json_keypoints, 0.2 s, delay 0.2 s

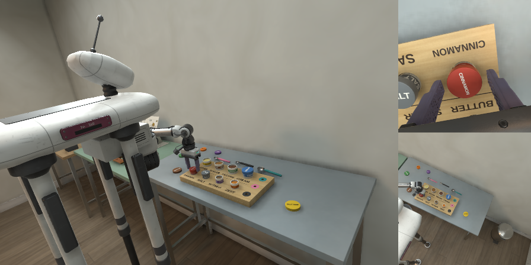R 542 42 68, 0 0 -100, 0 100 0, 63. Base. Camera -228 -841 649, 67 68 -31, 67 -73 -16
{"arm": {"points": [542.5, 41.7, 188.1, 542.5, 0.0, 68.1, 542.3, 83.4, 68.1]}, "base": [0.0, 0.0, 0.000]}

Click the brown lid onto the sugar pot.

{"arm": {"points": [545.8, 74.3, 214.6, 545.2, 25.8, 94.9, 545.1, 121.1, 94.2]}, "base": [-0.1, -0.2, 0.000]}
